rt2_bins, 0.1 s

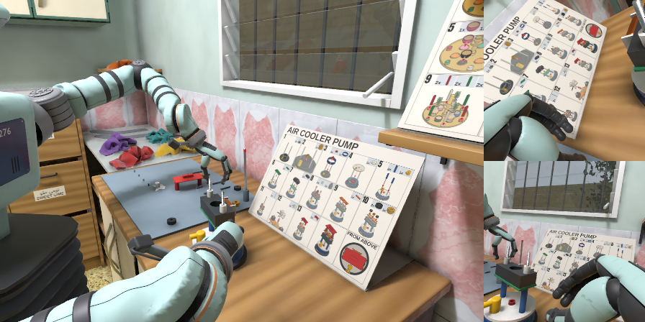R 568 -113 164, -29 69 -66, 65 65 39, 12, tips 13 27 105, 18 51 106, 4 52 105. L 509 262 130, 1 -1 -100, -100 -3 -1, 28, tips 13 -19 105, 18 -60 105, 3 -60 106. Base. Camera 647 -561 464, -7 95 -32, 100 7 -1

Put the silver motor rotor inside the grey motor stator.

0 128 128 128 128 128 128 215 128 128 128 128 128 128 128 128 128 127 140 120 128 129 129 166 128 128 128 128 128 128 128 128 128 128 128 128
